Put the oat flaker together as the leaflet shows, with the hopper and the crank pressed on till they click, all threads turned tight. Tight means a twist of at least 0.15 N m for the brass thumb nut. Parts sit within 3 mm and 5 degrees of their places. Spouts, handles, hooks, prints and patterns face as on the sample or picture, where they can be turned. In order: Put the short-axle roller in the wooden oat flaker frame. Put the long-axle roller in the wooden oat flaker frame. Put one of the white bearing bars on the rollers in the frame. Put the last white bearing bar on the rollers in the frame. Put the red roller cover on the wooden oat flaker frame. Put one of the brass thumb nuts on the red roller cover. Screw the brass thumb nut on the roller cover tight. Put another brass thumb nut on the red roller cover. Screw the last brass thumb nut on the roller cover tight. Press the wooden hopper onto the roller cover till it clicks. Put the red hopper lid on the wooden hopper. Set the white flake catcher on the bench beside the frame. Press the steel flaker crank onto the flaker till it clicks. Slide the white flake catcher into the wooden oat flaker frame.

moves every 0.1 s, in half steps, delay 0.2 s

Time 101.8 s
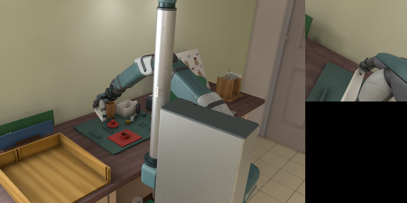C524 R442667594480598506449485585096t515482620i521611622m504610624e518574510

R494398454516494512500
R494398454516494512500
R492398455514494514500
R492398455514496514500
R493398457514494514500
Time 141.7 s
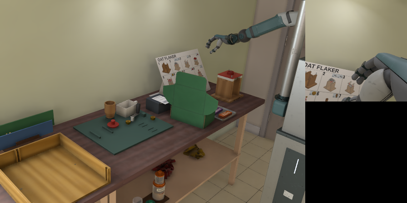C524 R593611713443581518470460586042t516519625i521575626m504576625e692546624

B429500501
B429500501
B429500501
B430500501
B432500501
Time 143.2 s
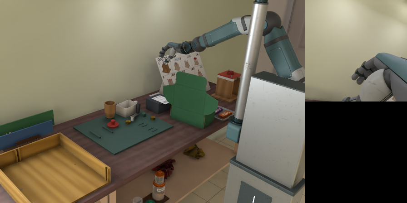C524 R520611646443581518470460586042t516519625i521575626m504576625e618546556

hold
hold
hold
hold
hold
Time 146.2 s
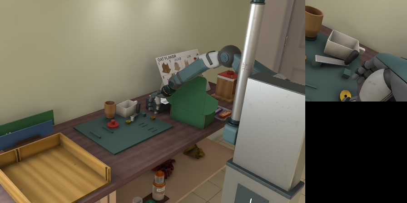C524 R511688642482598490449500586042t516519625i521575626m504576625e589586574

R502538500500502500500
R502524500
R500514500500500500500
R500506500
hold
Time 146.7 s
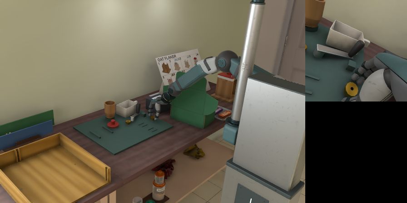C524 R511697642482598489450500586042t516519625i521575626m504576625e588592575

hold
Rt500512500i500487500m500488500
hold
Rt500512500i500486500m500488500
Ri500497499m500495500
Rt500504498i500495498m500501499
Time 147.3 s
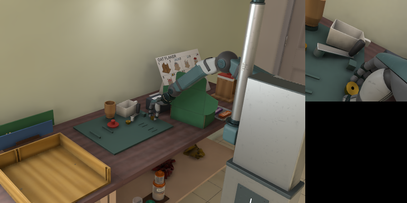C524 R511697642482598489450500586025t516526625i521566626m504567626e588592575

Rt501509497i500493497m500501499
Rt501511496i500491497m500500498
Rm500499499
Rt501511497i499491497m500497499
Ri499491498
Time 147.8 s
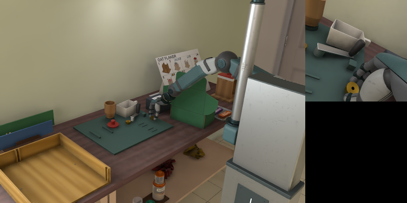C524 R511697642482598489450500586022t515528624i522565626m504565624e588593575

hold
hold
R500474500
R500448500
R502428500502500504500
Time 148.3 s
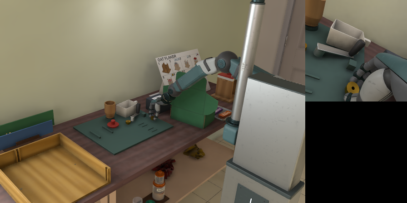C524 R511697642482598489450500586021t515528624i521565626m504564624e588591575

R504418501505500505500
R506406503509502509500
R506398503512502513500
R506394503514502512500
R507394505514500512500
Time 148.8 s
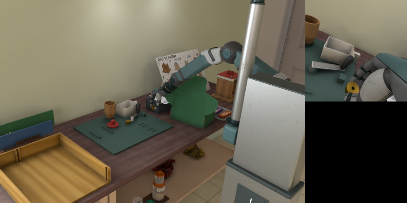C524 R511678642478597494450494587021t515528624i521565626m504564624e592579572

R507396505514500512500
R506396503514502514500
R506394503514502514500
R509396505514502512500
R511398507514502512500
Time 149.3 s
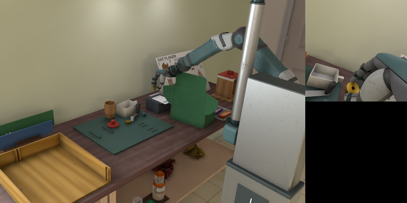C524 R513646644464593508454475585021t515528624i521565626m504564624e603559563

R512398513514502514500
R519402520516504514500
R526410529516506516500
R533440536514508514500t502511498i499490497
R533474538511508509500
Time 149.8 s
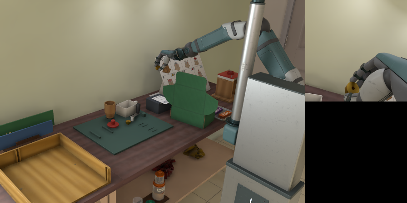C524 R516621648454586520459459582021t515528624i521565626m504564624e610551557

R526492531507506505500
R517498520504504503500
hold
R502500504
hold
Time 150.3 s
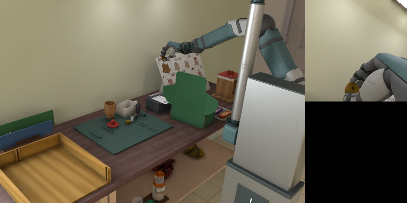C524 R522612656448580530468449580022t516528625i521564626m504564624e613549558

hold
hold
B505500500
B513500500
B523500500
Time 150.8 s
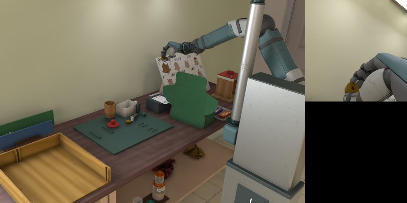C524 R523612657448580531468449580022t516527625i521564626m504564624e613550558

B532500500
B541500500
B548500500
B555500500
B560500500
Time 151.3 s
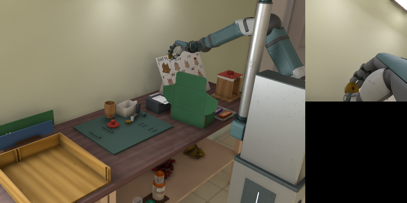C524 R534612668448580531468449580021t516527625i521564626m504564624e623550568

B564500500
B567500499
B568500499
B568500500
B567500500
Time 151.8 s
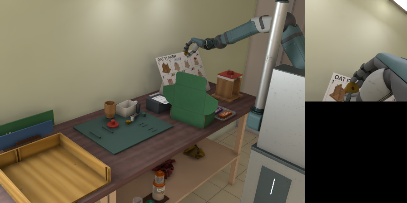C524 R563612694448580531468449580021t516527625i521564626m504564624e653550595

B565500500
B561500500
B555500500
B549500500
B542500500
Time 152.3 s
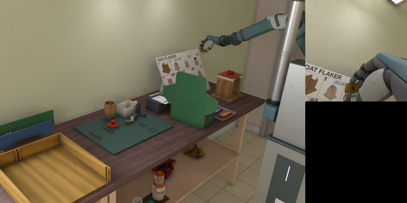C524 R586612716448580531468449580021t516527625i521564626m504564624e674550614

B534500500
B524500500
B515500500
hold
hold
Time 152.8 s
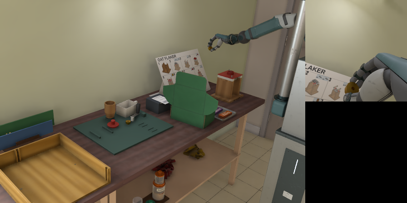C524 R600612729448580531468449580021t516527625i521564626m504564624e690550629

hold
hold
hold
hold
hold
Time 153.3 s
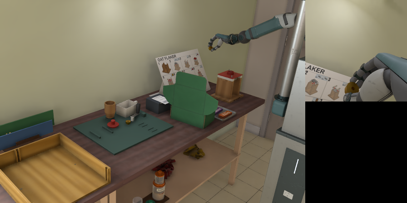C524 R600612729448580531468449580021t516527625i521564626m504564624e691550630

R525520521493506495500
R550544544485510490500
R559552555482512488500
R559550555482512488500
R561550551482512488500
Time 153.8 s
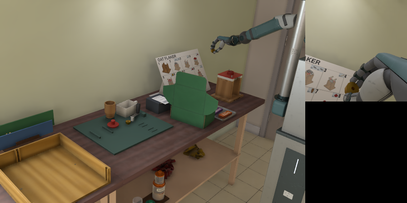C524 R607619735454585527470457585021t516527625i521564626m504564624e691551632

R561552553483512490500
R561552555483514490500t501511497m500499500
R561550555483512490500
R561550555483512490500
R563552555481512490500
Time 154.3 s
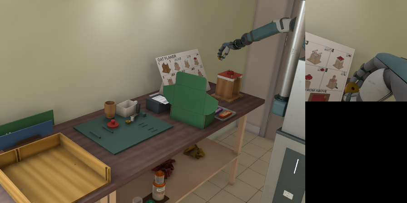C524 R623633749466592517477475594022t516528625i521564626m504564625e692558643

R563552555481512492500
R561550553483512492500
R550542544485510494500
R538530534489508495500
R527518521494506497500
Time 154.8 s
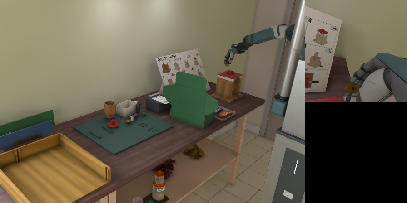C524 R640649764475597502488494599022t516528624i521564626m504564625e694574657

R518510512496504499500
R509504505
hold
hold
R502500500502498498500
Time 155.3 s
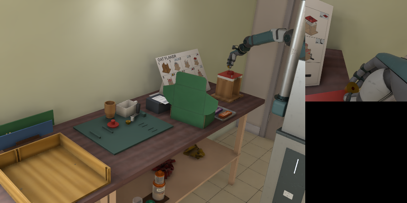C524 R644652767477597499491499600022t516528624i521564626m504564625e695578660

R502502500501494496500
R500508500
R500512500
R500512500
R500510500
R500506500
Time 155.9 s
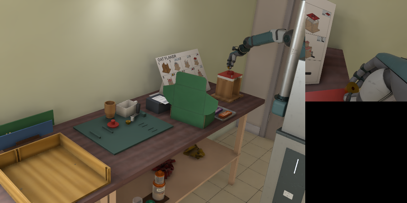C524 R645653767479598499488498599022t516528624i521564626m504564625e695579660

hold
hold
hold
R500500500502498500500
R500502498502496498500
R500506498
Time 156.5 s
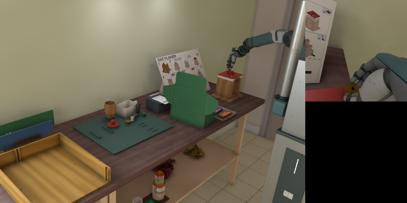C524 R644655767479598499488498599022t516528624i521564626m504564625e695580661

R500510500
hold
hold
hold
R500500500t500509498i500493498
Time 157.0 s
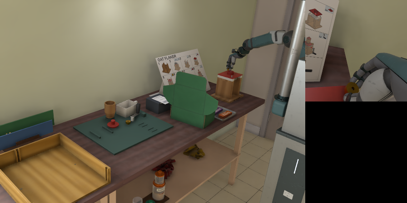C524 R644657767480598500486498599022t516527624i521564626m504564625e695580661

Rt500503500i500498500m500499500
Rt500499500i500501500m500501500
Rt500497500i500503500m500504500
Rt500495500i500505500m500506500
Rt500489499i500512499m500511500
R502500500t500492499i500509499
Rt500496500
Ri500501500
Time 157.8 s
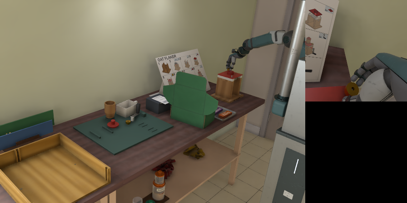C524 R644657767480598500486498599042t515518624i521575625m504574625e695580661

hold
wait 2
R500498500513500504500
R500496500524500511500
R494492499528500513500
R488494501530498512500
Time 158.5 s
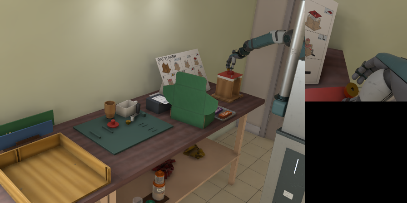C524 R644657767477597506486491599044t515517625i521576625m504576625e695579660

R485496508529498510500
R486494514526498511500
R489496522515500508500
R491498527
R498500531502502500500t498504499
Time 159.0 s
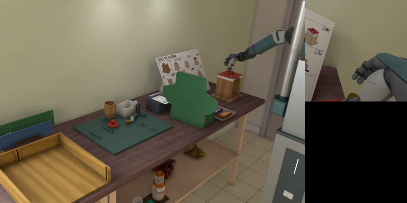C524 R641655770467590529488466593046t516515625i521576625m504576625e695575658

R508500529t497505499
R517502524500504500500t496504499
R524502517t494503499
R529502507500504500500t494500500
R530502496t495498500
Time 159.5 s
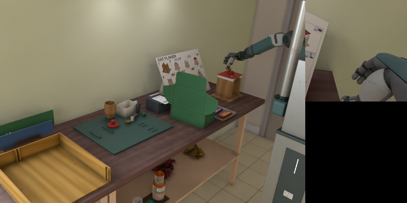C524 R643654778467589531490464593040t517521624i521576625m504576625e696581662

R525502487500502500500
R518500480t498496500
R509500473t500495501
R503498471t502497501
R491500473500498498500t503498501
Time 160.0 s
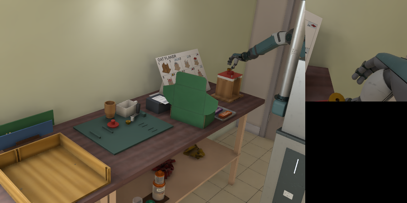C524 R648655775468589532492464593041t512519624i521576625m504576625e698577660

R481500478500496498500t504498500
R474502487498496500500t505499500
R469500498500496500500t506500500
R473500509t505503500
R476500519500498500500t504505500
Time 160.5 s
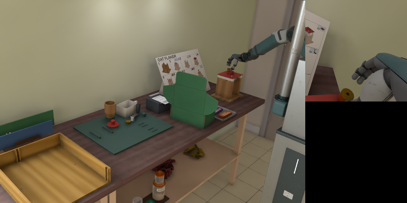C524 R644655769467589530489465593047t514514624i521576625m504576625e697573658

R485500526t501506500
R493500529t499506500
R506500530500502502500t497506500
R515500526500504502500t495506500
R525500519500504500500t493504500
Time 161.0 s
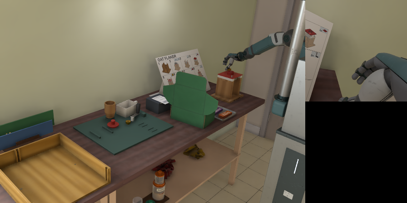C524 R640655775467590530488465593045t521516625i521576625m504576625e694579660

R527500509t492500500
R528502497500502500500t494497500
R525502489500502500500t495496500
R520500479t497494500
R513500474t499494500
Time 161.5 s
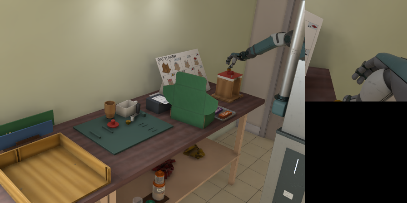C524 R646655778468589531492465593038t514523624i521576625m504576625e697580661

R503500471t501495500
R493500473500498500500
R481498478500496500500t503497500
R474500485500496500500
R471500497500496500500t505500500
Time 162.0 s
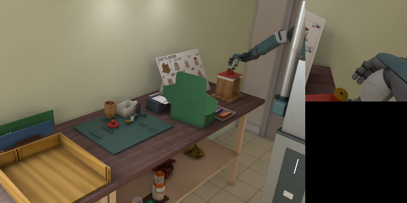C524 R647655771468589531491464593045t511516624i521576625m504576625e698574658

R473500507
R478500517500498500500t504504500
R483500524t502506500
R493500529t500507500
R502500530t498508500
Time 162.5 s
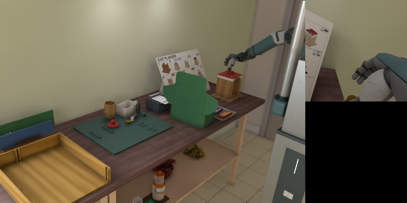C524 R640655771467590530488465593049t518512624i521576625m504576625e695576658

R513500527500504500500
R523502521t495504500
R528502513502504500500t493502500
R530502500502504500500t493499500
R527502489t494496500
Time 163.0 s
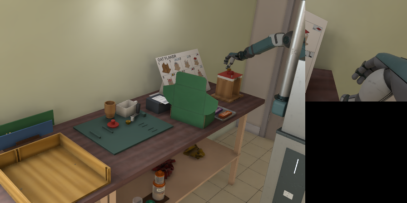C524 R643655778468590530490465593038t519523624i521576625m504576625e695581662

R522500481500502500500t496495500
R513500476t498495500
R505500471t500495500
R493498473500498500500t503498500
R483498476500496500500t504498500
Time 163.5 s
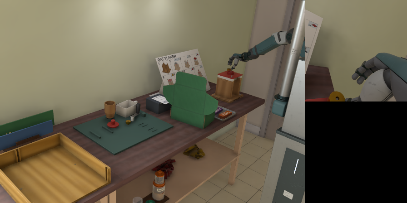C524 R648655774468589532492464593042t512519624i521576625m504576625e698576660

R476500485
R471500491500496500500t508497501
R468500502500496500500t512496502
R465502510t516497502
R470504522t520502502
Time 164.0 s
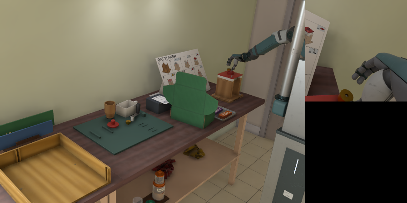C524 R645655770467589531489464593043t503517623i521576625m504576625e697573658

R486506534t514508500
R506502532t502505500
R515496526500504500500t495502499
R523498521500504500500t493501500
R530502514500504500500t491501500
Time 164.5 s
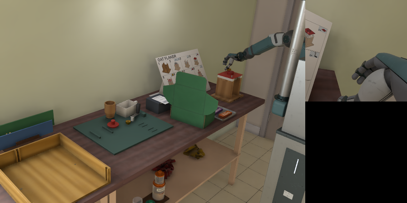C524 R640655776467589530488464593045t523516625i521576625m504576625e694580660

R532504502500504500500t489499500
R529504490t489497500
R522504479500502500500t492495500
R513500474t496495500
R505498471500498500500t502498500
